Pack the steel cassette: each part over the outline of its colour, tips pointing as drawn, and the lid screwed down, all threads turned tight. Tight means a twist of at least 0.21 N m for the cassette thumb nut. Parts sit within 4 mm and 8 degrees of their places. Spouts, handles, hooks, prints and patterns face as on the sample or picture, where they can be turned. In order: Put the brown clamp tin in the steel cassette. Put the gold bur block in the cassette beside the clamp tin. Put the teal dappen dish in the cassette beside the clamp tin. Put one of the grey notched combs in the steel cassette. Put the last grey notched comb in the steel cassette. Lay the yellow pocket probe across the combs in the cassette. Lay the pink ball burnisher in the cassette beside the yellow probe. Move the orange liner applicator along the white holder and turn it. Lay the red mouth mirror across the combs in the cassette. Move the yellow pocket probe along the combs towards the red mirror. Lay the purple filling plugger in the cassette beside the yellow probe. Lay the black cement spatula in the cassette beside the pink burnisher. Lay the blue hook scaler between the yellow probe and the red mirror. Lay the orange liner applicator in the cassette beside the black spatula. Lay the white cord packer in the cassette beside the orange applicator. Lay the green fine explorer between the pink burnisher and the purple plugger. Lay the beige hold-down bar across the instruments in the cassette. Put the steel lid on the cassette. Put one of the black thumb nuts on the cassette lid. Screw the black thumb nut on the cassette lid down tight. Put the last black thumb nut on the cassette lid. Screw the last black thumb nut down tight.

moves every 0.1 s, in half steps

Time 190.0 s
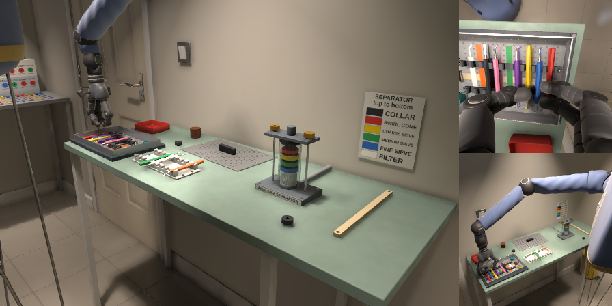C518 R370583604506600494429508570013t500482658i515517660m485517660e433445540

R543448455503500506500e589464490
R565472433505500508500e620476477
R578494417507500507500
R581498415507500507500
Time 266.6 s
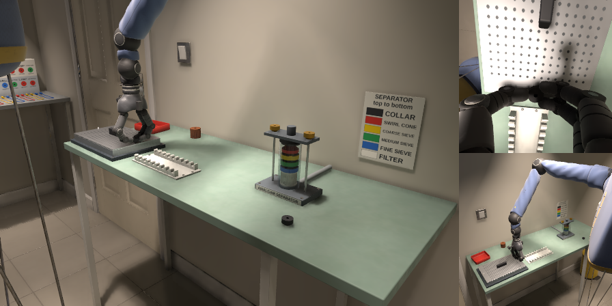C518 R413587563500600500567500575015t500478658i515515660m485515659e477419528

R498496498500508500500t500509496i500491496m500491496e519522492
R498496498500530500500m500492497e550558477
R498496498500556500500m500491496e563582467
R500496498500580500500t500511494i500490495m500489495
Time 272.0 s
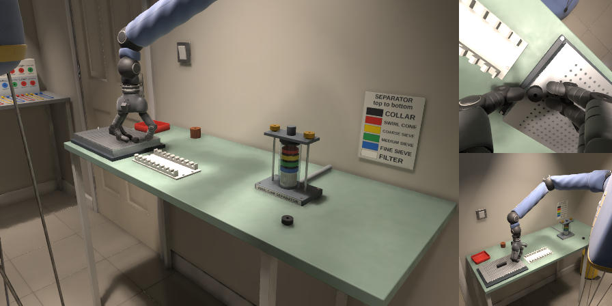C518 R414587563500600500400500506035t500471658i515528660m485528660e497453513

R498498498500398502500
R498498498502398500500
R500498498502398500500e486472516
R498496498500400500500
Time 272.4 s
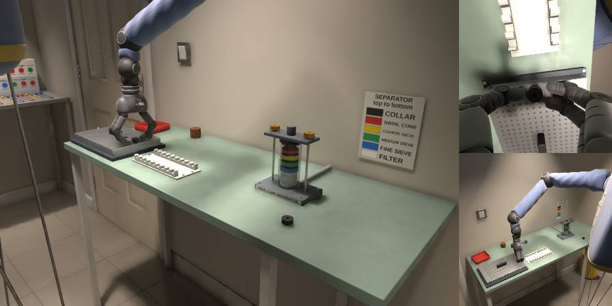C518 R413587563500600500424500435035t500471658i515528660m485528660e495447516

R498494498500400500500e486464516
R498496498500398502500
R498496498500398502500
R498496498502400500500e480466516
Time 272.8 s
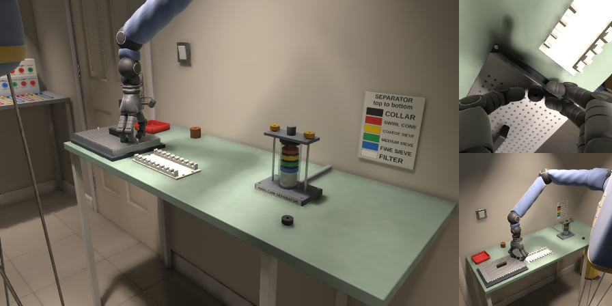C518 R414587563499600500489500401035t500471658i515528660m485528660e492439519

R498498498502400500500
R498496498500398500500
R498498498500398500500
R498496498500398502500e474462517
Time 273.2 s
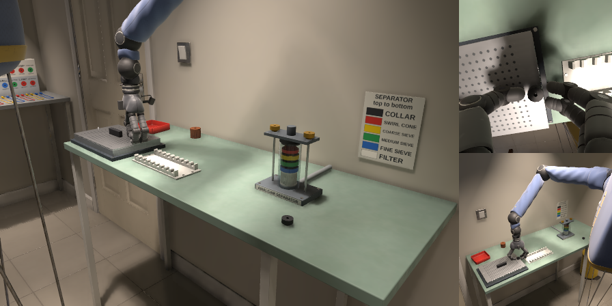C518 R413587563500600500560500420035t500471658i515528660m485528660e487432522

R498498496500398502500
R498496498502400502500
R498498498502400500500
R500496500502398500500e464460518
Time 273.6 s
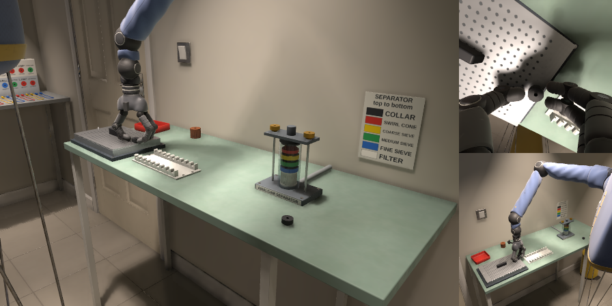C518 R413587563500600500599500483035t500471658i515528660m485528660e481423526

R498496498500398500500
R498496498500396500500
R498496498500402500500e479484508
R500496498500420500500e513516495
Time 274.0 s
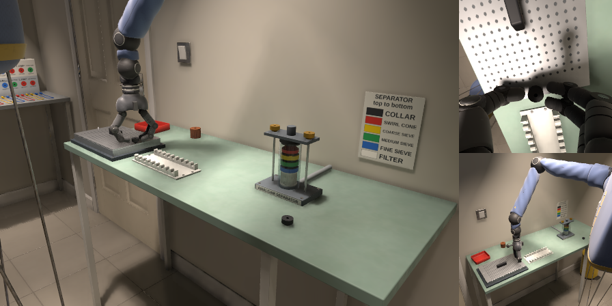C518 R413587563500600500583500556035t500471658i515528660m485528660e474416529

R500498496500446502500e533534486
R500498498500474502500
hold
hold
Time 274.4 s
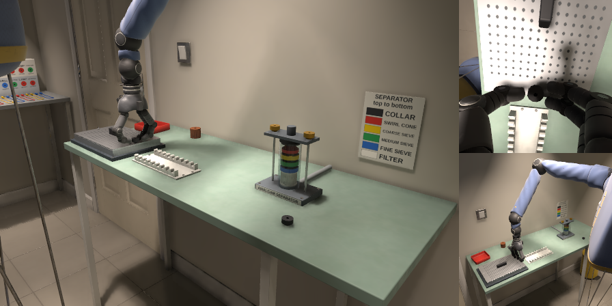C518 R414587563499600500566501575035t500471658i515528660m485528660e477419527

R496496498
Rt500506501i500495500m500495500
Rt500506501
Rt500505500i500495500m500495500
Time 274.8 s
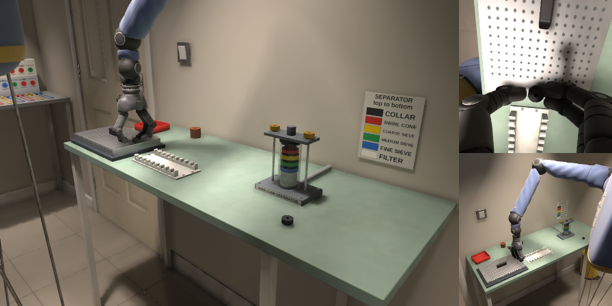C518 R413587563499600500567501575027t500475659i515524660m485524660e478419527

Rt500503500i500495500m500495500
Ri500495500m500495500
Rt500497500i500495500m500495500
Ri500495500m500495500
